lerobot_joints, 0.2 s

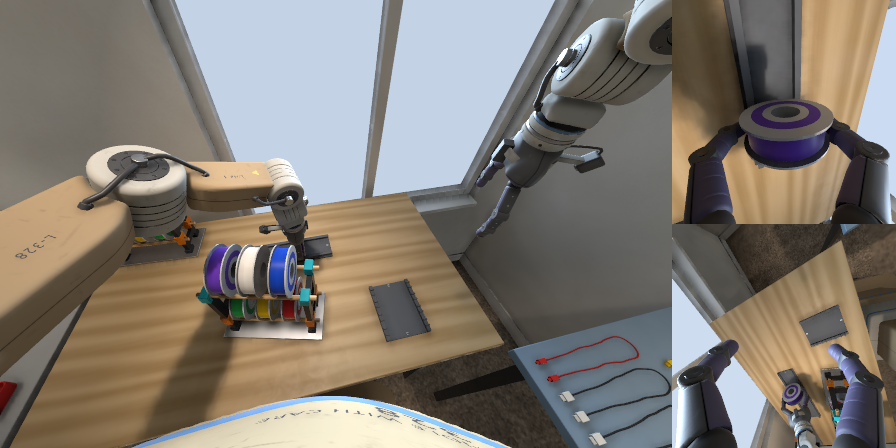R joints 136 32 -120 105 -73 25 -4, 422 -269 1106, 17 0 -98, -94 29 -17, 107, tips 0 -62 146, 0 62 147. L joints 87 1 -115 61 -61 -11 -14, 526 133 842, 33 8 -94, 91 23 34, 83, tips 0 52 146, 0 -47 146. Torso joints 530. Base. Camera 100 1 1398, 67 2 -74, 3 -100 0
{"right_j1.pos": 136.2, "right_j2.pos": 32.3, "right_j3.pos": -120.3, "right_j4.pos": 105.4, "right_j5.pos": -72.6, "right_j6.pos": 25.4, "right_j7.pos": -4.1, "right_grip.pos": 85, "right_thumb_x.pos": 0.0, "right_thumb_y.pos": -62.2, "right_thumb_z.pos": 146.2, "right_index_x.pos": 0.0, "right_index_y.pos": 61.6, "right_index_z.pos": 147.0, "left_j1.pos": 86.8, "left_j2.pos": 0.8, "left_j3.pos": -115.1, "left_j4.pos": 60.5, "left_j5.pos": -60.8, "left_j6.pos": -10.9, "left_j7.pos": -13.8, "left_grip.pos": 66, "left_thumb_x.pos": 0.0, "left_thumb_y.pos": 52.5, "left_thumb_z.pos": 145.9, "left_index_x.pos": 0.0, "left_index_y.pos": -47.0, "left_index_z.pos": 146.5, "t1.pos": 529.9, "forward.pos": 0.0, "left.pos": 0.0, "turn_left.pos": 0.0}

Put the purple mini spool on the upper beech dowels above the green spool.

{"right_j1.pos": 136.2, "right_j2.pos": 32.3, "right_j3.pos": -120.3, "right_j4.pos": 105.4, "right_j5.pos": -72.6, "right_j6.pos": 25.4, "right_j7.pos": -4.1, "right_grip.pos": 85, "right_thumb_x.pos": 0.0, "right_thumb_y.pos": -62.9, "right_thumb_z.pos": 145.7, "right_index_x.pos": 0.0, "right_index_y.pos": 62.4, "right_index_z.pos": 146.8, "left_j1.pos": 86.8, "left_j2.pos": 0.8, "left_j3.pos": -115.1, "left_j4.pos": 60.5, "left_j5.pos": -60.8, "left_j6.pos": -10.9, "left_j7.pos": -13.8, "left_grip.pos": 53, "left_thumb_x.pos": 0.0, "left_thumb_y.pos": 31.4, "left_thumb_z.pos": 145.0, "left_index_x.pos": 0.0, "left_index_y.pos": -18.7, "left_index_z.pos": 142.5, "t1.pos": 529.9, "forward.pos": 0.0, "left.pos": 0.0, "turn_left.pos": 0.0}
